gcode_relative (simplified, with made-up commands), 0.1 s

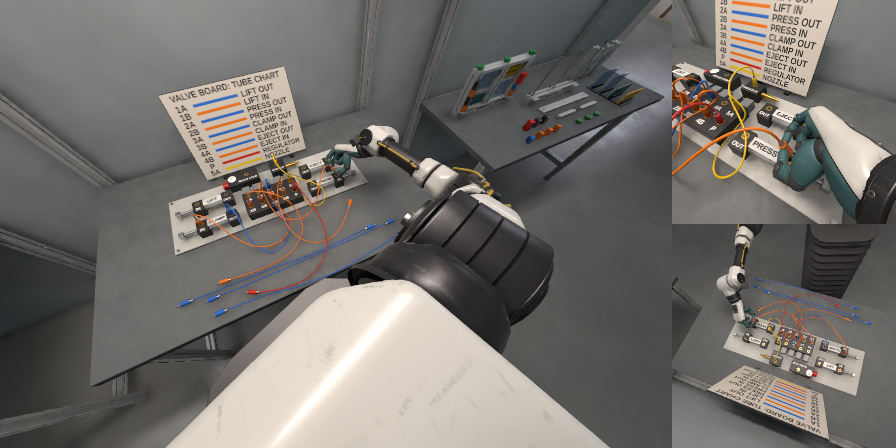R 455 -452 75, 9 54 -84, 99 -16 0, 2, tips 17 34 106, 19 58 108, 7 45 63, -10 43 55, -22 42 50. Base. Head -45 60. Camera 39 -53 695, 35 -35 -87, -71 -71 0

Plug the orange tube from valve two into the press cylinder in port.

G91 G1 X-0.4 Y-0.4 Z0.1 A0.0 B0.0 C0.0 S0.0
